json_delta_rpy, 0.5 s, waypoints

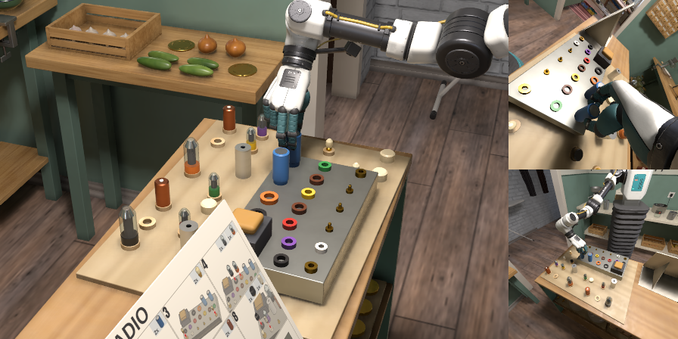R 524 -419 121, 0 0 -100, 40 92 0, 25, tips 15 26 124, 23 67 125, 7 66 125, -10 41 64, -21 39 57. Base. Camera 636 896 882, -2 -84 -53, -100 3 0

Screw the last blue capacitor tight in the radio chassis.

{"arm": {"position": {"x": -0.8, "y": 0.4, "z": 0.3}, "rotation": {"roll": 0.0, "pitch": 0.3, "yaw": -32.5}, "grip": 0.11, "thumb": {"thumb_x": 1.5, "thumb_y": 14.7, "thumb_z": -3.6}, "index": {"index_x": -1.0, "index_y": -8.9, "index_z": -2.0}, "middle": {"middle_x": -0.9, "middle_y": -6.6, "middle_z": -2.1}, "ring": {"ring_x": 0.1, "ring_y": 0.0, "ring_z": -4.8}, "little": {"little_x": 0.3, "little_y": 0.7, "little_z": -4.4}}, "base": {"forward": 0.1, "left": -0.1, "turn_left": 0.0}}
